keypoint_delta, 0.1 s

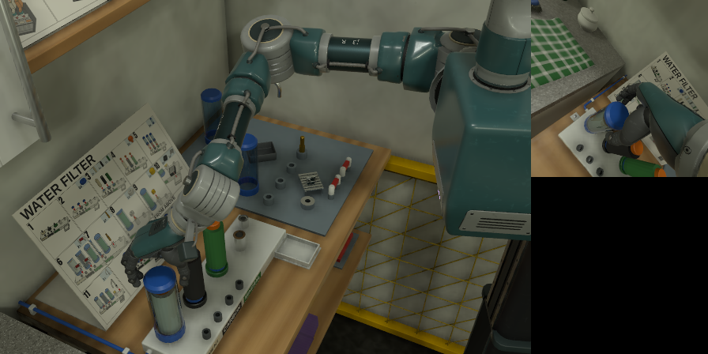R -199 771 653, 1 100 0, -100 1 10, 68, tips 15 5 124, 24 88 126, 6 88 126, -10 41 64, -21 39 59. Base. Camera 962, -1 64 77, 100 2 0

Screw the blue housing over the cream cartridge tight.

R499499501491501535509501463t499501500i500501500m500501500r500500502l500501499 B500500500
